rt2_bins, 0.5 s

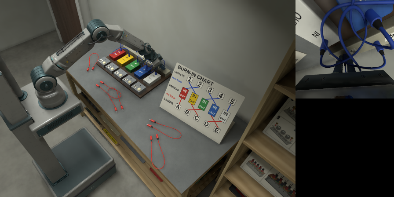R 772 -190 66, 52 -27 -81, 46 89 0, 11. Base. Camera -138 -1042 1164, 44 49 -75, 74 -67 -1

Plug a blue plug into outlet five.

0 124 132 132 128 128 128 255 128 128 128
